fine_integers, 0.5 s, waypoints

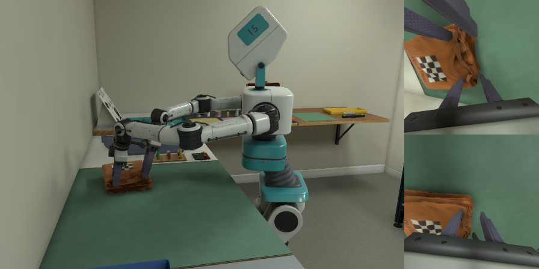R 554 171 880, 23 22 -95, -42 90 10, 52. L 668 225 870, 28 -22 -93, -37 87 -32, 52. Base. Camera 131 1521 1416, 12 -96 -25, -99 -13 1
55443,17134,87973,-6021,27977,2392,5204,66754,22516,86996,-6113,28116,-4153,5228,0,0,0

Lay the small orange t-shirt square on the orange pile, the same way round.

52901,22240,89291,-6034,27533,5225,5203,63955,28025,87347,-6018,27976,-4584,5228,-7,-1,-1
